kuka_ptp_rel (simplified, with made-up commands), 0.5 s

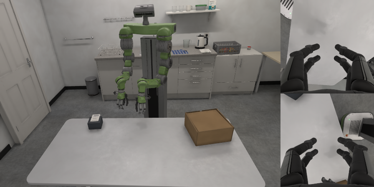R joints -20 -18 60 61 135 125 -25, 463 -65 196, 4 0 -100, -100 0 -4, 55, tips 18 -35 146, 18 36 147, -18 35 146, -18 -36 147. L joints -10 -11 31 91 43 -124 -78, 485 126 199, 20 -4 -98, 64 76 10, 40, tips 18 28 147, 18 -28 147, -18 -28 146, -18 28 146. Torso joints 841. Base. Camera 1660 798 1102, -77 -43 -47, -46 89 -6

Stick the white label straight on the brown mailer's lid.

R: PTP_REL {A1 -0.12, A2 0.08, A3 -0.02, A4 -0.06, A5 -0.06, A6 0.02, A7 0.10}
R: GRIP(55.6)
L: PTP_REL {A1 0.14, A2 -0.02, A3 -0.02, A4 0.02, A5 0.06, A6 0.03, A7 -0.13}
L: GRIP(39.7)
SET_base({forward 10.4, left -132.0, turn_left -10.87})
